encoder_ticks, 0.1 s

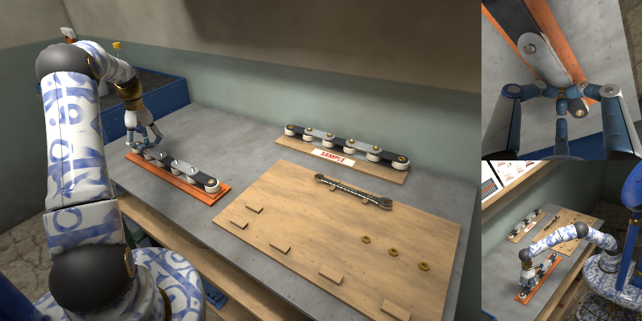R joints -55 41 -8 73 6 66 -73, 422 428 63, 1 0 -100, -48 88 0, 12, tips 0 -14 132, 12 7 132, -12 7 132. Torso joints 473. Base. Camera 29 -342 542, 61 54 -58, 63 -78 -7
1425,2517,1953,2881,2115,2794,1222,12,0,-14,132,12,7,132,-12,7,132,473,0,0,2048

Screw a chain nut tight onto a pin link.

1385,2524,1888,2879,2160,2799,1491,0,0,-9,129,5,3,127,-4,3,127,474,0,0,2048
